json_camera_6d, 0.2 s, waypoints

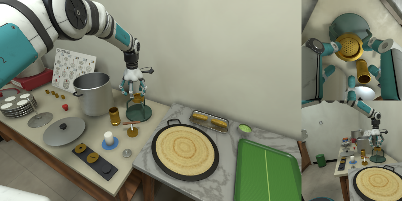R -91 -46 832, 0 81 59, -68 44 -59, 76, tips 0 -46 147, 44 -14 146, 27 37 146, -27 37 146, -44 -14 146. Base. Camera 1383, 0 -81 -59
{"arm": {"position": [-0.091, -0.046, 0.832], "rotation": [0.737, 0.398, -0.546, -0.675, 0.437, -0.594], "gripper": 0.076, "thumb": [0.000, -0.046, 0.147], "index": [0.044, -0.014, 0.146], "middle": [0.027, 0.037, 0.146], "ring": [-0.027, 0.037, 0.146], "little": [-0.044, -0.014, 0.146]}, "base": [0.000, 0.000, 0.000]}

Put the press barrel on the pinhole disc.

{"arm": {"position": [-0.135, -0.036, 0.805], "rotation": [0.794, 0.357, -0.492, -0.608, 0.471, -0.639], "gripper": 0.086, "thumb": [0.000, -0.051, 0.146], "index": [0.049, -0.016, 0.146], "middle": [0.030, 0.041, 0.146], "ring": [-0.030, 0.042, 0.146], "little": [-0.049, -0.016, 0.146]}, "base": [0.000, 0.000, 0.000]}
